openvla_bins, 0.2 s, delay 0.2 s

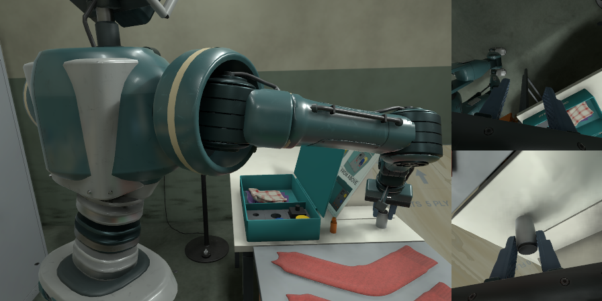R 471 189 883, 20 74 64, -91 -11 41, 29. L -228 -82 955, 2 96 28, 72 -21 66, 50. Base. Camera 1309, -3 -96 -28

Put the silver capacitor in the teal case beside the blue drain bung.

128 106 122 128 128 128 51 128 128 128 128 128 128 116 128 128 128
